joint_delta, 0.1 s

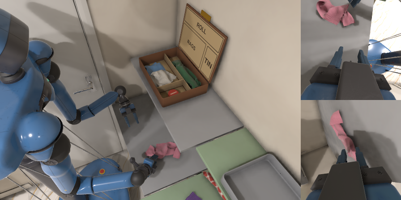R joints 14 -16 108 46 -65 25, 460 -161 47, 59 52 -61, -46 -41 -79, 30. L joints 6 -5 112 44 -103 -83, 416 102 94, 7 -67 -74, -100 -5 -6, 49. Torso joints 662. Base. Camera 303 -669 1196, 20 63 -75, 93 -36 -5

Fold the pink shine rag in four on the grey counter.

R484514481495509508500 B500500500
